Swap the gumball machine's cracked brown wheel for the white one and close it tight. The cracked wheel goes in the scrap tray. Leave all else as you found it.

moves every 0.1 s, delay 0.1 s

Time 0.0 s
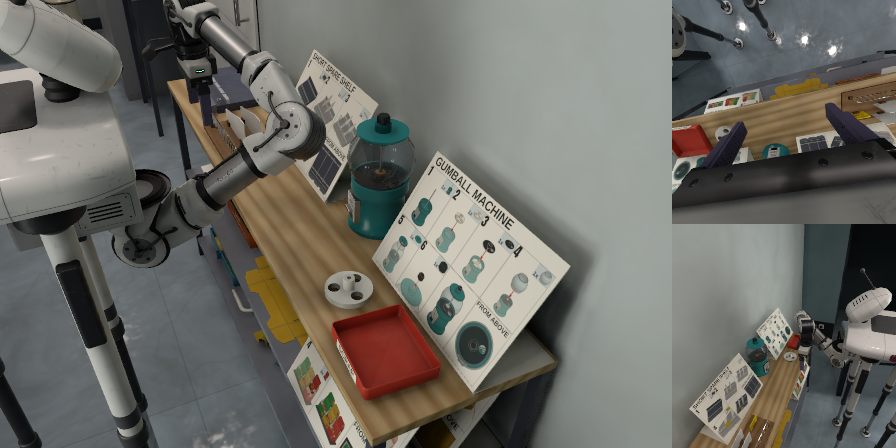C537 R423645539500600501456499590110e481625480

hold
R500498500
R500492500e500492500
R500483500e500483500
R500476500e500477500
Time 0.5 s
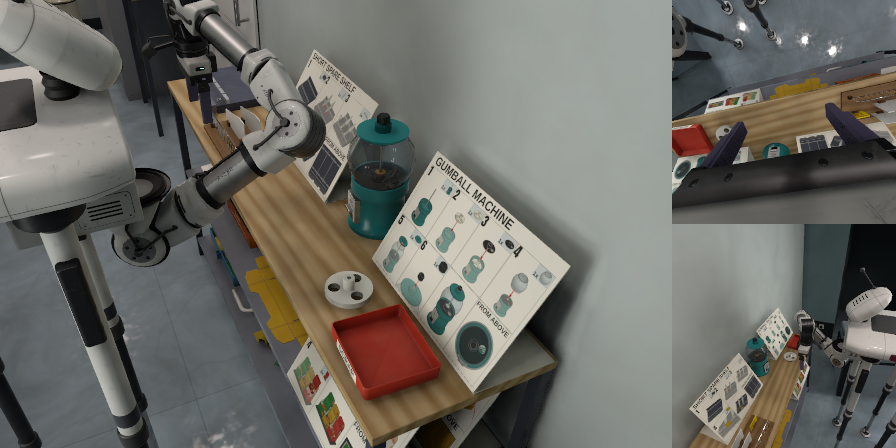C537 R423640539500600501456499590110e480622480

R500473500e499476501
R500474500e499476501
R500476500e499476500
R500478500e500477500
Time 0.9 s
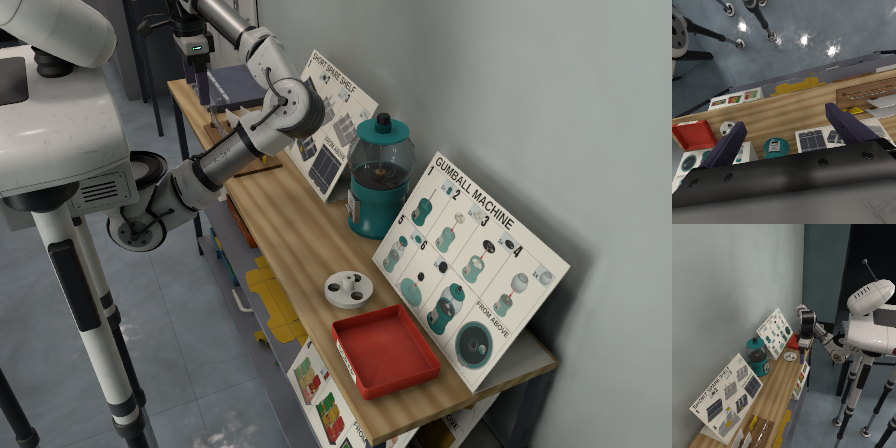C537 R423631539500600501456499590110e480612480

R500478500e500478500
R500479500e500478500
R500481500e501479499
R500486500e502482499
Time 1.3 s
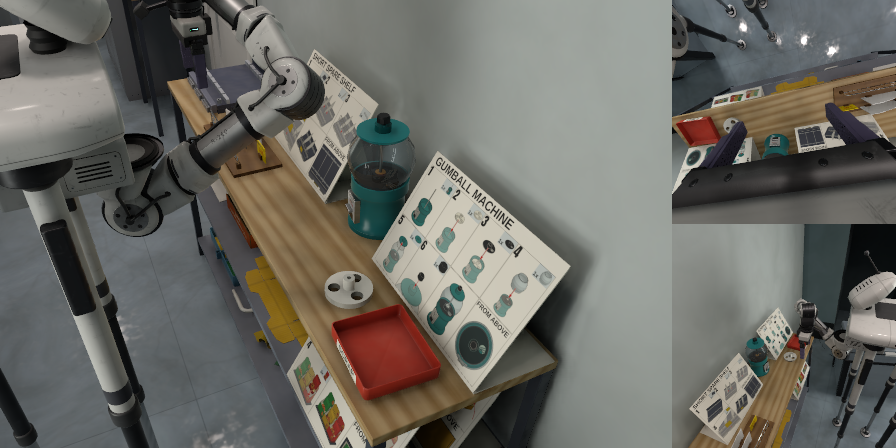C537 R423622539500600501456499590110e480603480

hold
hold
hold
hold
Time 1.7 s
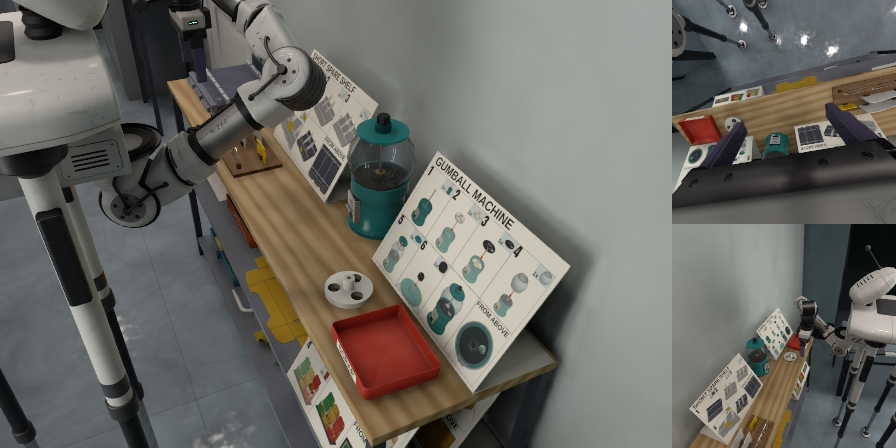C537 R423621539500600501456499590110e481600480

hold
R501492500500504500500
R505485501500508500500
R515484502500513500500
R526489503500517500460
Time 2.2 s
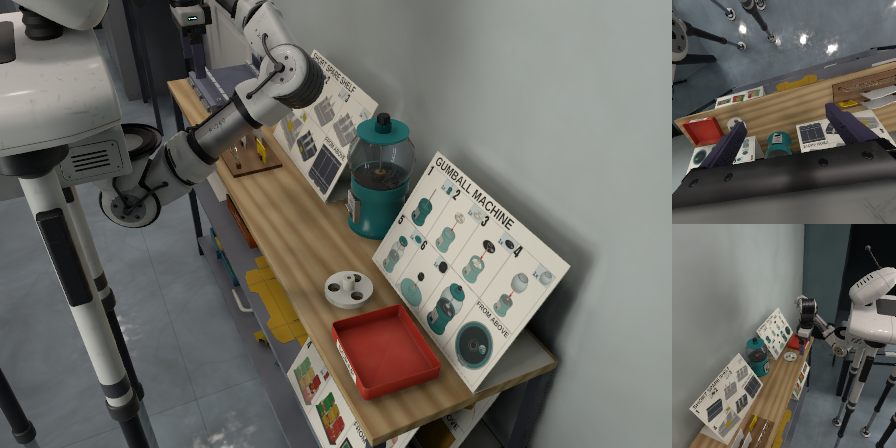C537 R425617539500600501463499593110e479598478

R535498504500519500460
R538505504500520500460
R539509504500520500460
R538509505500520499461
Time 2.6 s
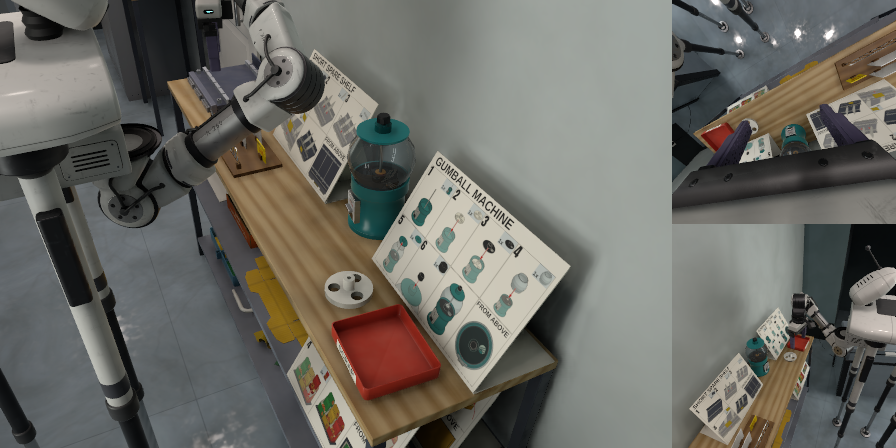C537 R439617541499600500490499599082e481599471

R538509505500520499500
R538509505500520500500e501501485
R539509504500520500500
R538509504500520499500
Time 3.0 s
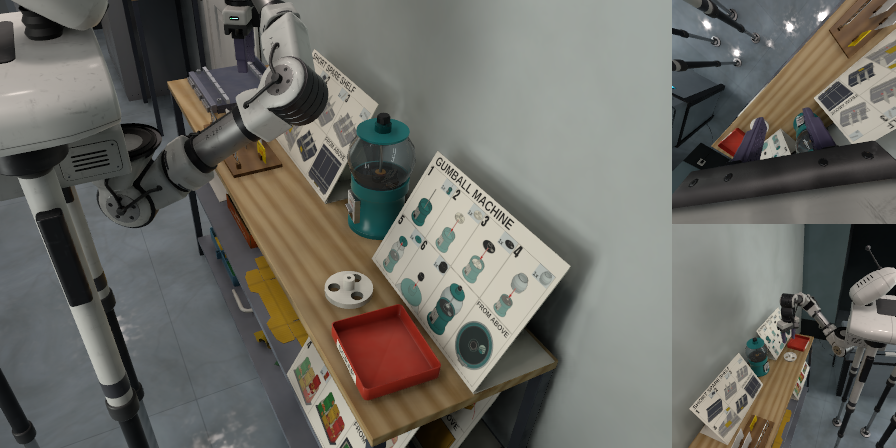C537 R454620543499600500518500598050e481600465

R538509504500520499500
R538509505500520500500
R538509505500520500500
R538509504500520499500
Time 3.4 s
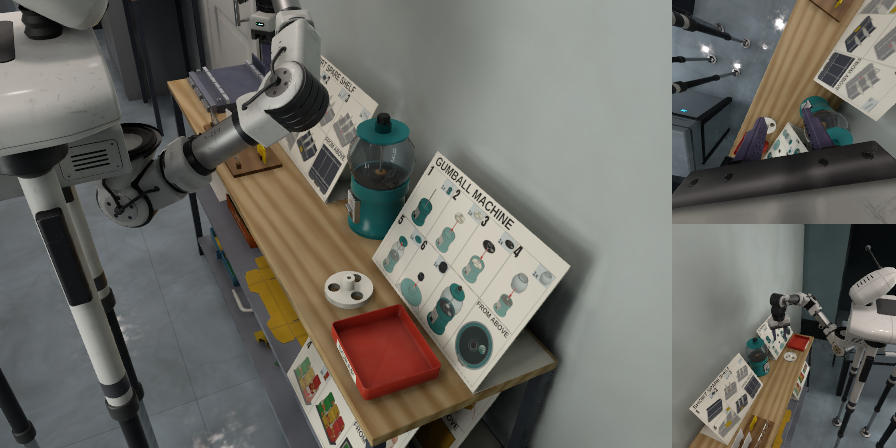C537 R472625545499600500548500588050e482601463

R538509504500520499500
R538509504500520499500
R538510505500520499500
R539509505501519499500
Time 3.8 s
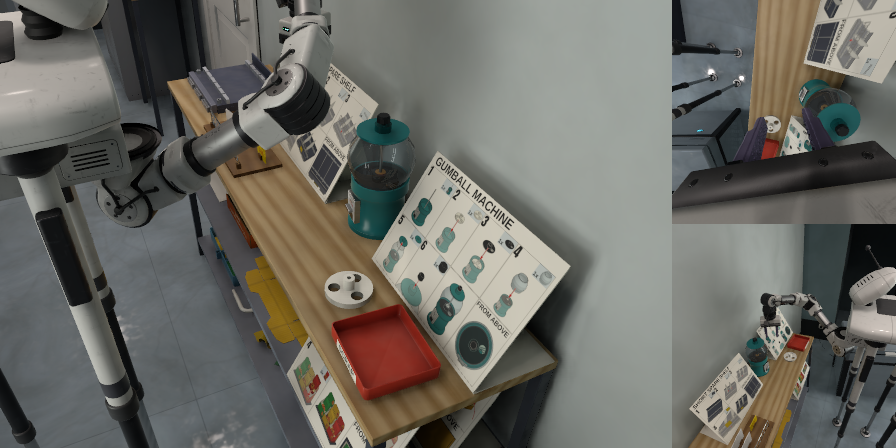C537 R485628547500600500569500573050e482602463

R538509505501519500500
R538509504500520500500
R538509505500520499500
R538509505500520499500
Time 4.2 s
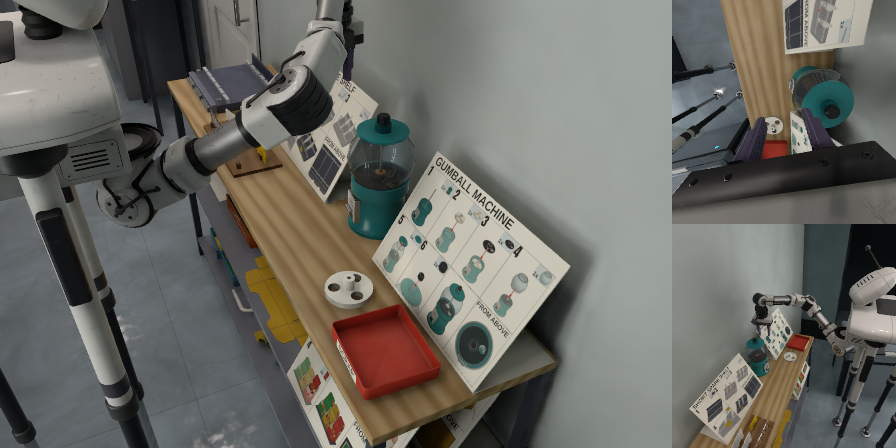C537 R503632549499600500588501548050e483603467

R538509504500520499500
R537510504500520499500
R535514504500520499500
R531519504500519499500
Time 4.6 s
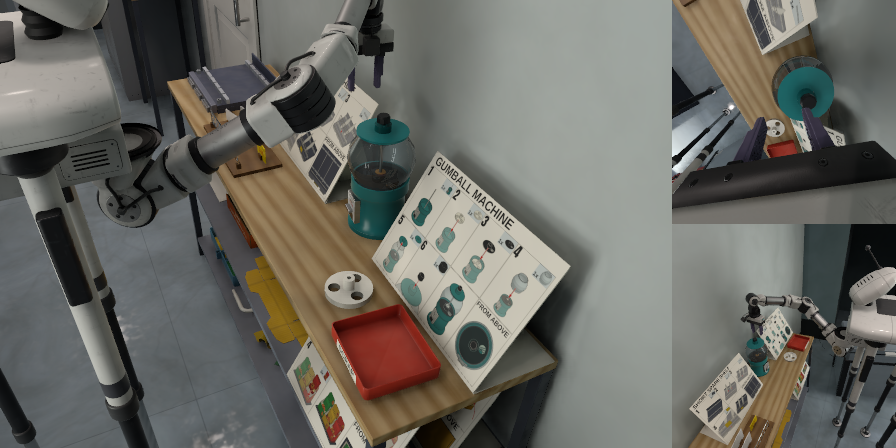C537 R517636551499600500597500524050e485606472

R521522503500517499500
R511522502500513499500
R503518500500507500500
R500514500
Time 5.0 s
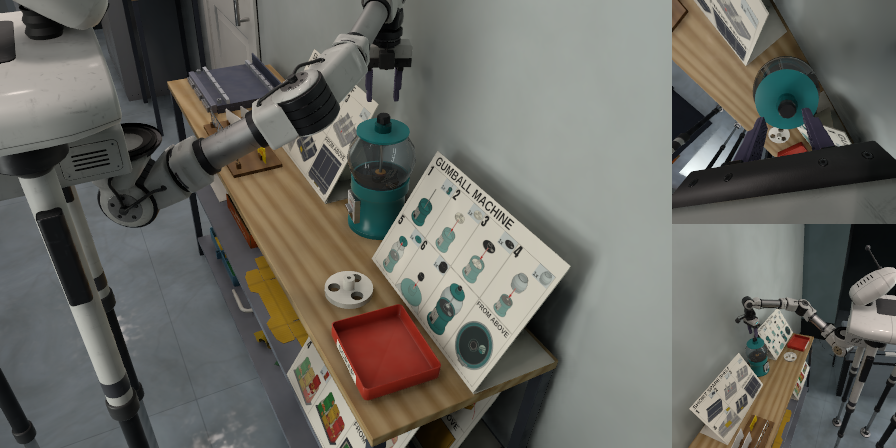C537 R524645552500600500600500502050e487609474

R500508500
hold
hold
hold
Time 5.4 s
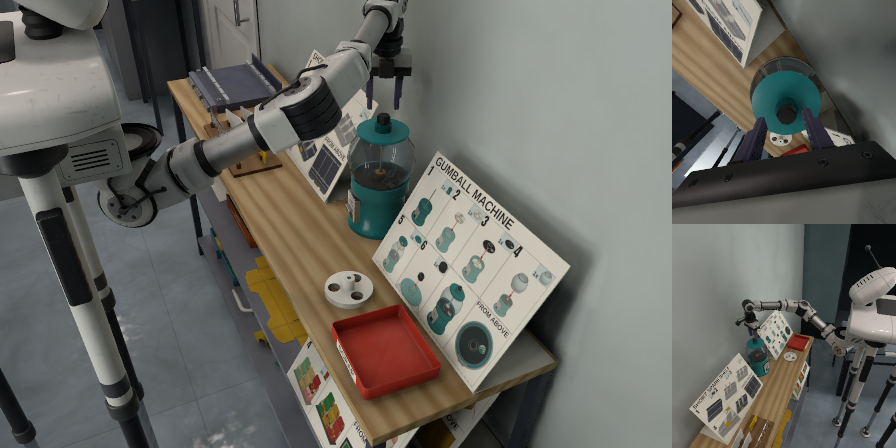C537 R524647552499600500600501502050e487610473

R501504498
R501509497
R502515496500501499500
R501518497
R501517498500500500500
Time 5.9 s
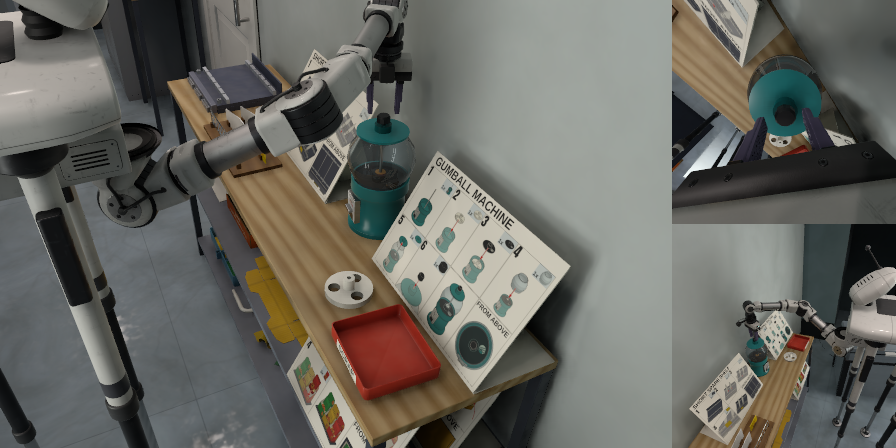C537 R525651551500600500600500501050e488612471

R501513499
hold
R500502500
hold
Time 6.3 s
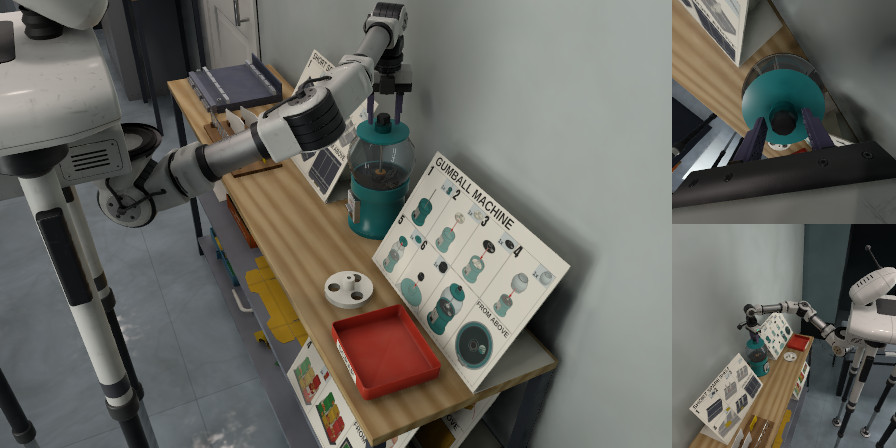C537 R525656551500600500600500501050e489614470

R499500500500500500460
R500500500500500500460
R500500500500500500460
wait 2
R500500500500500500465
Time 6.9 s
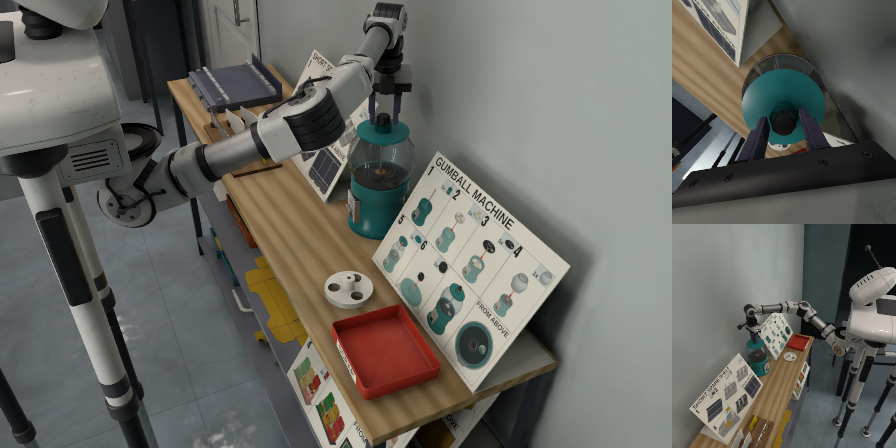C537 R525656551500600500600500501031e489614470

hold
hold
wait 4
R500500500500480500500
R500500500500460500500
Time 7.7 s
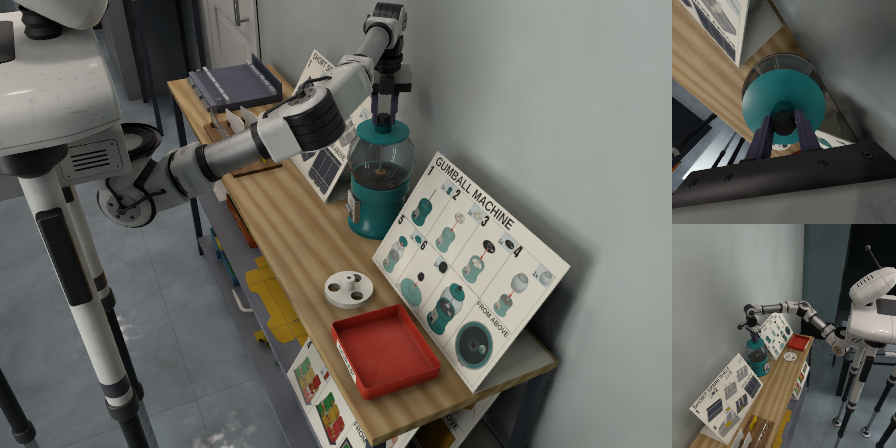C537 R525656551500600500598500519030e489614470

R500500501500449500500
R499500501500449501500
R499500501500449501500
R499500501499449501500
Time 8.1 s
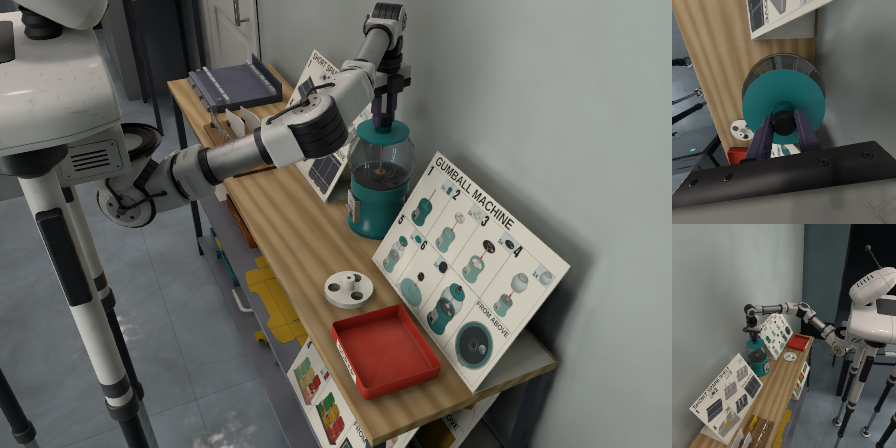C537 R525656550501600501568499573030e491618469

R499500501499449501500
R499500501499449501500
R499500501499449501500
R499500501499448501500
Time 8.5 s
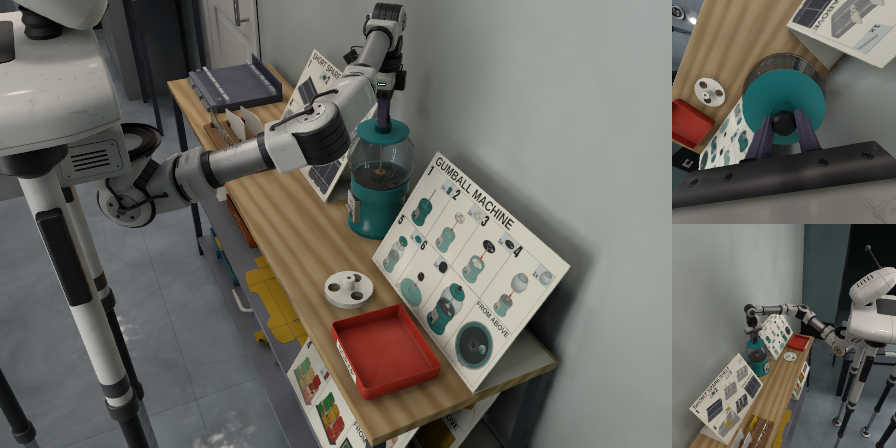C537 R525656550500600501494499600030e492621470

R499500501499448501500
R498500501499449500500
R498500501499449500500
R498500501499452500510
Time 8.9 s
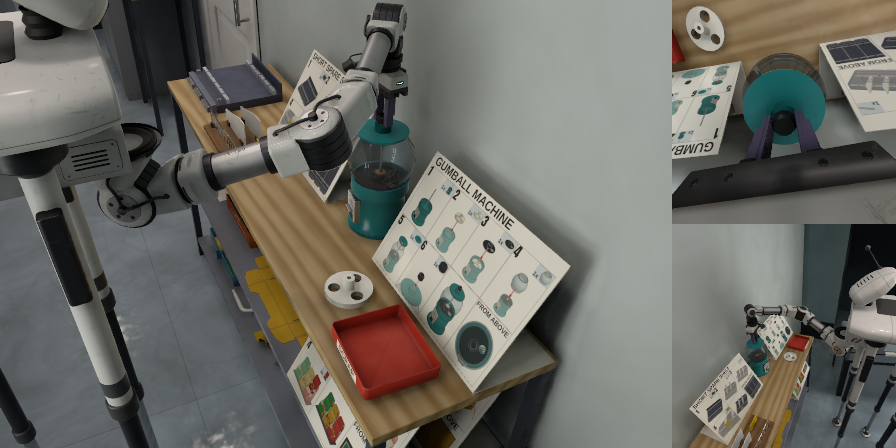C537 R525656550500600501430499571030e493624470

R498500501499469500500
R498500501499487500500
hold
hold
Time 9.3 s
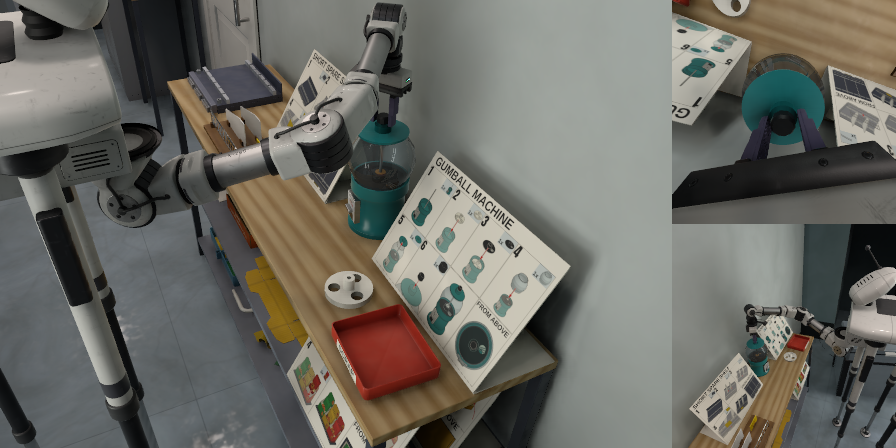C537 R524656551500600501417500556040e493624470

hold
R501500499500504500500
R501500500500523500500
R501500500500544500500
